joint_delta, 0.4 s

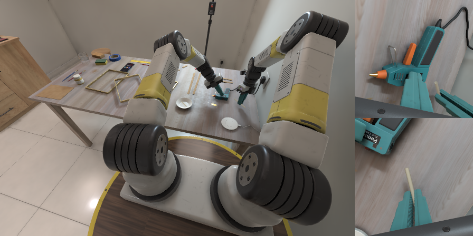R joints 8 58 3 76 -17 46 -36, 708 -211 36, 0 0 -100, 67 -74 0, 6. L joints 4 72 19 61 16 45 -6, 761 -86 44, 5 -63 -78, 6 -78 63, 0. Camera -60 19 650, 64 17 -75, 25 -97 0

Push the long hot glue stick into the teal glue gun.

R514543542411461551348494 L497507493497495496502500
